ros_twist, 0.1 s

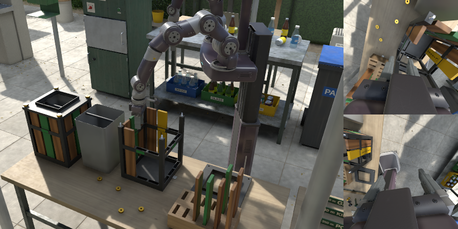R 301 -284 618, 0 0 -100, 0 -100 0, 94. L 474 307 418, 2 -1 -100, -20 -98 0, 37. Base. Camera 347 1718 1323, -2 -86 -51, -100 1 2

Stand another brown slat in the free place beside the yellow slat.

right_twist: {linear: {x: 0.000, y: 0.000, z: 0.000}, angular: {x: 0.00, y: 0.00, z: 0.00}}
right_gripper: {position: 0.094}
left_twist: {linear: {x: -0.157, y: 0.156, z: 0.005}, angular: {x: -0.01, y: -0.02, z: 0.69}}
left_gripper: {position: 0.037}
cmd_vel: {linear: {x: 0.000, y: 0.000}, angular: {z: 0.00}}
